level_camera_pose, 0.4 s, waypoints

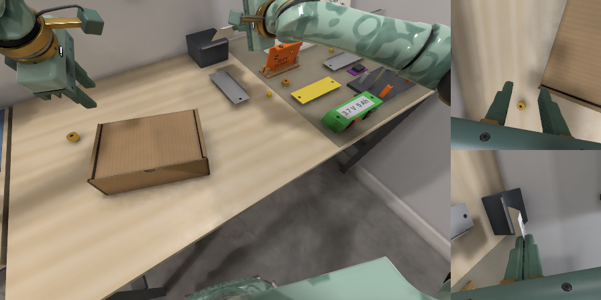R 31 228 558, -47 39 79, -20 -92 33, 0. L -275 249 310, -8 94 34, 22 35 -91, 36. Base. Camera 410, 0 82 57, 100 0 0
R508557390453539579480408533000 L431562327492594534522535409036 B500500500

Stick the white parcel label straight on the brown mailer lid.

R508558389453538579480408533000 L431562328
